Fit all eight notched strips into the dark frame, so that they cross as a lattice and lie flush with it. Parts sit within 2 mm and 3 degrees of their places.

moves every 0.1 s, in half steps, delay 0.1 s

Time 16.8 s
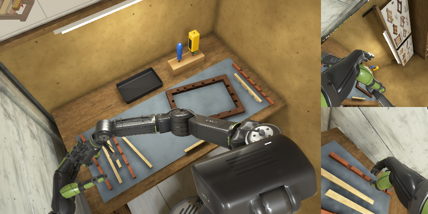C559 R411756333490599513418500443018t515530624i524564625m506564626r490540566l478539559e510706350 L448651296575491565565491424096t515512623i521394624m504394625r487393622l472396602e450726236

hold
hold
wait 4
R505498504
hold
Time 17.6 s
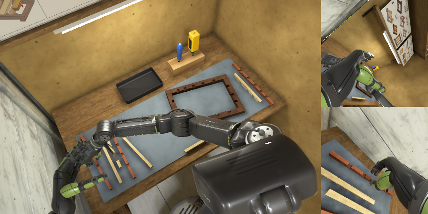C559 R411756333490599513418499443018t515530624i524564625m506564626r490540566l478539559e510706350 L448651296575491565565491424096t515512623i521394624m504394625r487393622l472396602e450726236

hold
hold
R502506501501498498500
R499516502
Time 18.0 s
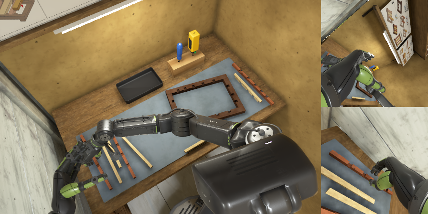C559 R412756333490599513418499443018t515530624i524564625m506564626r490540566l478539559e510707350 L448651296575491565565491424096t515512623i521394624m504394625r487393622l472396602e450726236

R500518500
R503518499
R504516501
R504510501t500505500i500495500m500494500
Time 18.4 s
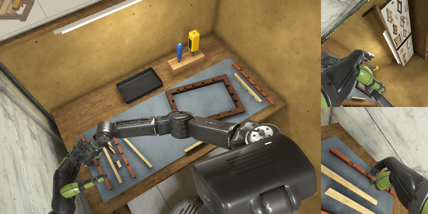C559 R411761334491599513419500442018t515530624i524564625m506564626r490540566l478539559e509707348 L448651296575491565565491424096t515512623i521394624m504394625r487393622l472396602e450726236

R503504499
R503502499t500505500i500495500m500494500
Ri500495500m500494500
Rt499500500i500497500m500499499
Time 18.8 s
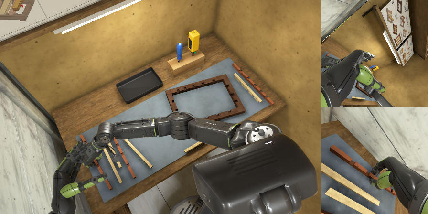C559 R411763334491599513419500442010t515534625i524559626m507558626r490540566l478539559e509708348 L448651296575491565565491424096t515512623i521394624m504394625r487393622l472396602e450726236

Rt500507498i500498499m499496498
Rt501514496i499496498m499495497r500501498l500500498
Rt502518493i499494497m499492496r500500497l501500497
Rt502517494r500500497
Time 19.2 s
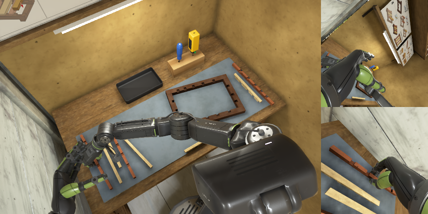C559 R411763334491599513419500442008t515534625i524558625m506557626r490540565l478539559e509708348 L448651296575491565565491424096t515512623i521394624m504394625r487393622l472396602e450726236

R502496501i498492497m500491496r500500497l501501497
R502486501r500500497
R502472501r500500497l500500498
R503456503r500500497l500500498
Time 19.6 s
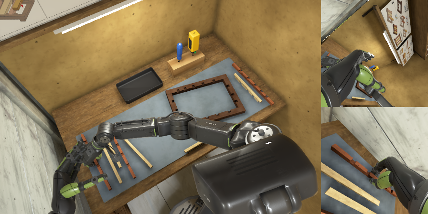C559 R411762334491599513419500442007t515535624i523558625m506557625r490540561l479540555e509707348 L448651296575491565565491424096t515512623i521394624m504394625r487393622l472396602e450726236

R508444503
R518440508499496502500r500501498l500501498e512482534
R531442515497492503500
R553458524496486505500
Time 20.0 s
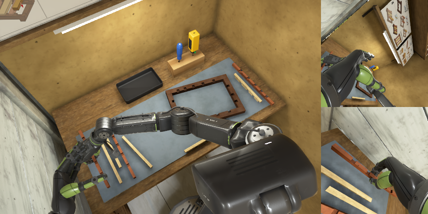C559 R413751334490599513419500441007t515535624i523558625m507557625r490540558l479540553e511705353 L448651296575491565565491424096t515512623i521394624m504394625r487393622l472396602e450726236

R572476531496482507500r499501499l500501499
R586490540494478506500
R591494543494476506500
R593498544495476503500r500501499
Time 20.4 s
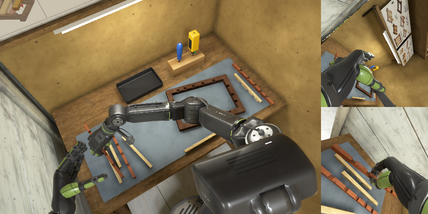C559 R429745342483598507429493429007t515535624i523558625m507557625r490541557l478542551e529708367 L448651296575491565565491424096t515512623i521394624m504394625r487393622l472396602e450726236

R593500542497476501500
R593500542500474500500
R592500541503474497500
R590500541506476494500
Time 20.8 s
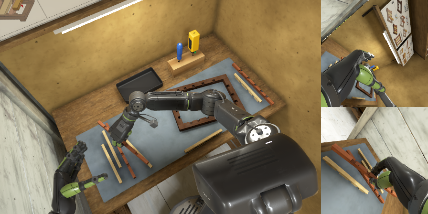C559 R447745350481598503442492419007t515535624i523558625m507557625r490542556l478542551e542709373 L448651297575491565565491424096t515512623i521394624m504394625r487393622l472396602e450726236

R592500541511476493500
R590500541513474492500
R590500541516474491500
R590498539518476491500e557470524
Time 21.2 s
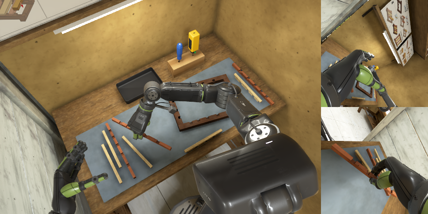C559 R469746361485598509460502408007t515535624i523558625m507557625r490542556l478542551e559705380 L448651297575491565565491424096t515512623i521394624m504394625r487393622l472396602e450726236

R590498539519476494500
R590498539518474496500
R590498539515474494500
R590498539510476495500
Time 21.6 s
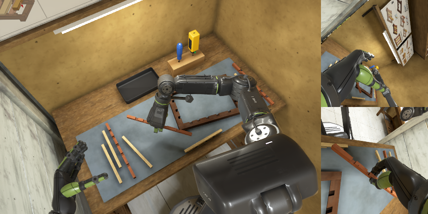C559 R487746369486597519476515404007t515535624i523558625m507557625r490542556l478542551e570699383 L448651297575491565565491424096t515512623i521394624m504394625r487393622l472396602e449726236

R590498539507476498500
R590500541502476501500
R589498543496476501500
R589498543490476499500
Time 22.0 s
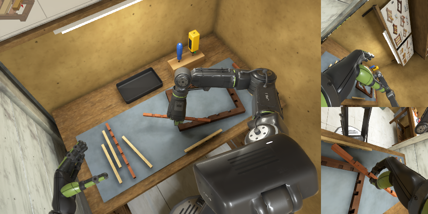C559 R507746379483596521495521402007t515535624i523558625m507557625r490542556l478542551e586692383 L448651297575491565565491424096t515512623i521394624m504394625r487393622l472396602e449726236

R589498543488476498500
R589500543485474499500
R587506542484474499500
R578514537484478497500
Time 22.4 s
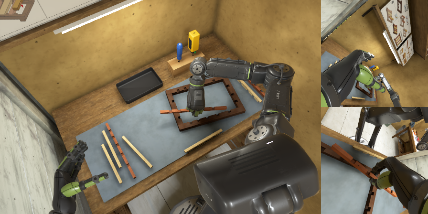C559 R526746388480598509513511402007t515535624i523558625m507557625r490542556l478542551e597684382 L448651297575491566565491424096t515512623i521394624m504394625r487393622l472396602e449726236

R568522531487482496500
R549526523491486497500
R530528512494490498500
R513522504
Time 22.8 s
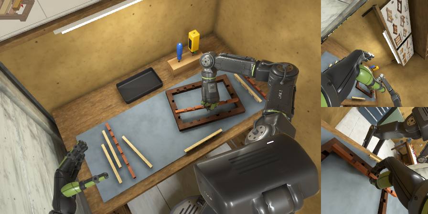C559 R542752396482598494528500404007t515535624i523558625m507557625r490542556l478542551e599685381 L449651297575491565565491424096t515512623i521394624m504394625r487393622l472396602e449726236

R503512499
R499504497
hold
hold
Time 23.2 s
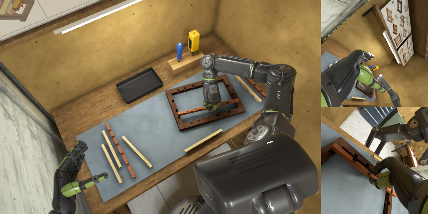C559 R543755396482598494529499404007t515535624i523558625m507557625r490542556l478542551e598686381 L448651297575491565565491424096t515512623i521394624m504394625r487393622l472396602e449726236

hold
R501498496t500516495r500501499
hold
hold
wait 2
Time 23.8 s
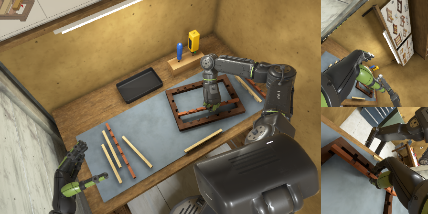C559 R543755396482598494529500404007t515535624i523558625m507557626r490543556l478542551e598686381 L448651297575491565565491424096t515512623i521394624m504394625r487393622l472396602e449726236

hold
R497496495
hold
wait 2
R497500501500498500500
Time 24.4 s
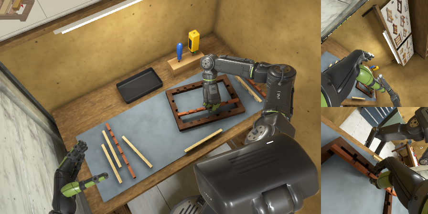C559 R543755396482598494529500404007t515535624i523558625m507557626r490543556l478542551e598686381 L448651297575491565565491424096t515512623i521394624m504394625r487393622l472396602e449726236

R495502503497496501500
R497502501497496501500
Rt501516494i499493498
R501502498
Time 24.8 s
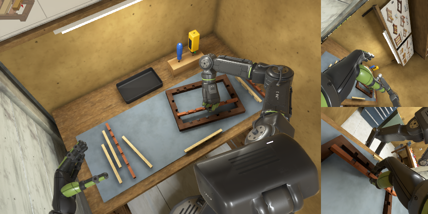C559 R542756397482598492531498405007t515535624i523558625m507557626r490543556l478542551e597687381 L448651297575491566565491424096t515512623i521394624m504394625r487393622l472396602e449726236

R501506496501500503500 L501498496
R502506494
R502502494
R502500494
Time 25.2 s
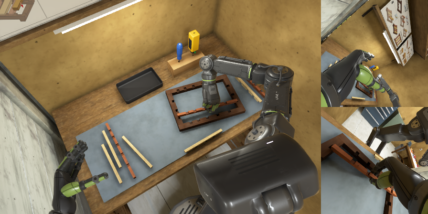C559 R542757396481598493532499405007t515536624i523558625m507557626r490543556l478542551e597687381 L449651297575491566565491424096t515512623i521394624m504394625r487393622l472396602e449726236

R502498494
R501498496
R503498499
hold
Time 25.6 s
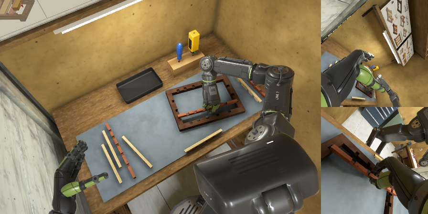C559 R542758396481598493532499405007t515536624i523558625m507557626r490543556l478542551e597687381 L448651297575491565565491424096t515512623i521394624m504394625r487393622l472396602e449726236

hold
hold
R504498499497500497500
R508500503496502494500
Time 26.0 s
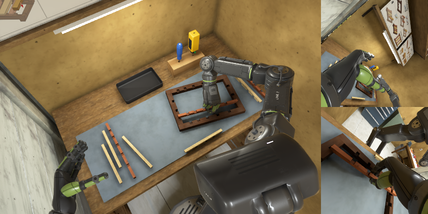C559 R543758396481598492531499405007t515536624i523558625m507557626r490543556l478542551e597687381 L448651297575491565565491424096t515512623i521394624m504394625r487393622l472396602e449726236

R506504502498502493500
R503506499503500492500
hold
R501500498
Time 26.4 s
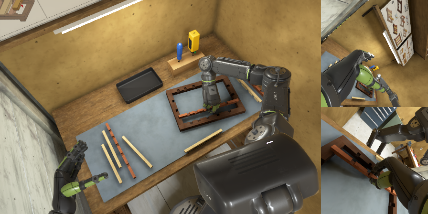C559 R544759397486599492531496405007t515536624i523558625m507557626r490543556l478542551e596689381 L448651297575491566565491424096t515512623i521394624m504394625r487393622l472396602e449726236

R500500500501500498500
hold
R499498497
R497500497499500502500e497494501
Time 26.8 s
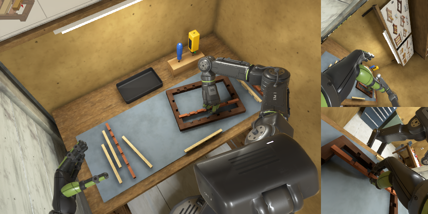C559 R544760397487599492531496405007t515536624i523558625m507557626r490543556l478542551e595689381 L449651297575491565565491424096t515512623i521394624m504394625r487393622l472396602e449726236

R499502497
R501504498
R499508496
R499508496
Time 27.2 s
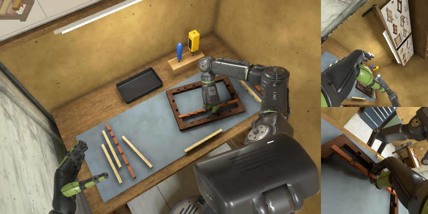C559 R543761397486599491531496405007t515536624i523558625m507557626r490543556l478542551e594689381 L449651297575491565565491424096t515512623i521394624m504394625r487393622l472396602e450726236

R499506497
R499506497
hold
hold
Rt502515495
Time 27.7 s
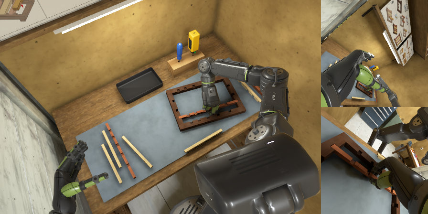C559 R543762397486599491531496405007t515536624i523558625m507557626r490543556l478542551e594690381 L449651297575491565565491424096t515512623i521394624m504394625r487393622l472396602e450726236

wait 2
Rt501508498i500496499m499495498
R501500496t499500500i500499500m500499500
Rt500498500i500502500m500502500
R499500497t500497500i500504500m500504500
Ri500504500
R501496498m500502500
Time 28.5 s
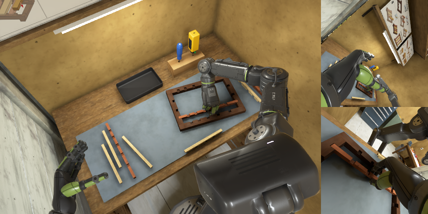C559 R543763397486599491531496405014t515532624i524561626m506561626r490543556l478542551e594690381 L448651297575491566565491424096t515512623i521394624m504394625r487393622l472396602e450726236

Rm500502500r500498504l501498502
Rr500499504l501497503
R501496496r500498507l501498506
R501486498
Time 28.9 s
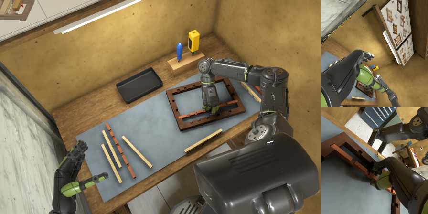C559 R543762397486599491531496405015t515532624i524562626m506562626r490541559l479539554e594690381 L449651297575491565565491424096t515512623i521394624m504394625r487393622l472396602e450726236

R500474500r500499504
R498458499r500500502l500500502
R497446497r500500502
R486442491504506501500m500499500r500500502l500500502
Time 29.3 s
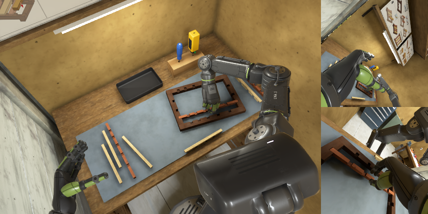C559 R543756397486599491531496405016t515532624i524562626m506563626r490540564l479539558e595688382 L448651297575491565565491424096t515512623i521394624m504394625r487393622l472396602e450726236

R470448482508512503500t500498500i500501500m500501500
R451462471513518506500
R435476461514524509500
R427488459515528513500
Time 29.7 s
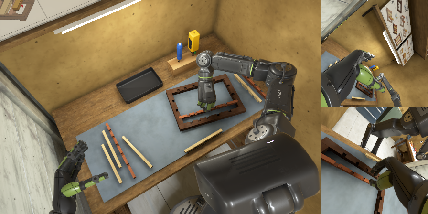C559 R535747393483598500520504402018t515530624i524563626m506563626r490540566l479539560e598683382 L449651297575491565565491424096t515512623i521394624m504394625r487393622l472396602e450726236

R424496457515528518500
R422500455514528520500
R420500454511526523500
R420500456507526523500
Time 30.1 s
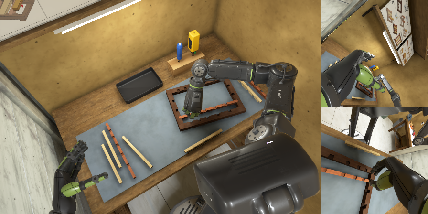C559 R517746384472595516498516401019t515530624i524563626m506564626r490540566l479539560e598684381 L448651297575491565565491424096t515512623i521394624m504394625r487393622l472396602e450726236

R418500455502528524500
R416500455498528525500
R417498457494528523500e474528502
R417498457490530518500
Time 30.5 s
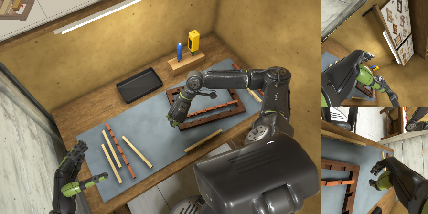C559 R498746375461589523475514404019t515530624i524563626m506564626r490540566l479539560e595689381 L448651297575491566565491424096t515512623i521394624m504394625r487393622l472396602e450726236

R417498457487532513500
R415498457485530508500
R417498459482530504500
R418498462482530498500
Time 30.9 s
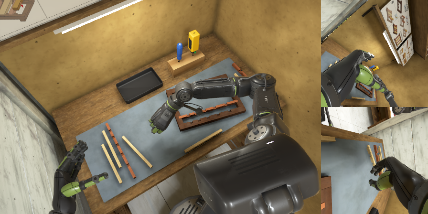C559 R480745367459588523452501412019t515530624i524563626m506564626r490540566l479539560e585698381 L448651297575491566565491424096t515512623i521394624m504394625r487393622l472396602e449726236

R418496462481530494500
R417496459482530490500
R418498462484528486500
R418500462484528484500
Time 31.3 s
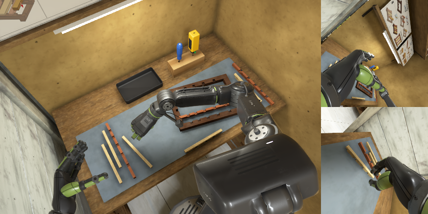C559 R459745357472594518432493427019t515530624i524563626m506564626r490540566l479539560e562708378 L448651297575491566565491424096t515512623i521394624m504394625r487393622l472396602e449726236

R417506459487530483500
R422516463491528484500
R431526466494524485500
R451532475497518491500
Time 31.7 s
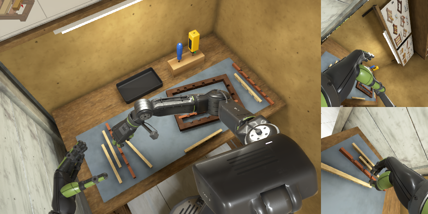C559 R444749350486598514419497442019t515530624i524563626m506564626r490540566l479539560e545711373 L448651297575491565565491424096t515512623i521394624m504394625r487393622l472396602e449726236

R472534484498512493500
R489526494
R500516500
R504508501
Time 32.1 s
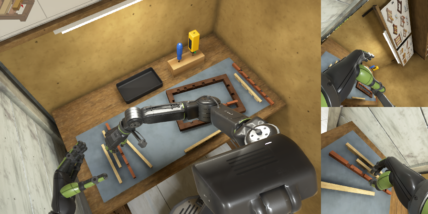C559 R438756347492599514415500448019t515530624i524563626m506564626r490540566l479539560e536713368 L448651297575491565565491424096t515512623i521394624m504394625r487393622l472396602e449726236

R503502499
hold
hold
hold
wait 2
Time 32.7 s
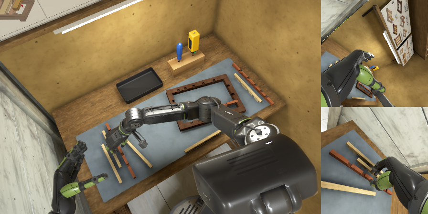C559 R438756347492599514415500448019t515530624i524563626m506564626r490540566l479539560e536713367 L448651297575491565565491424096t515512623i521394624m504394625r487393622l472396602e449726236

R504498501
hold
hold
hold
R503506499
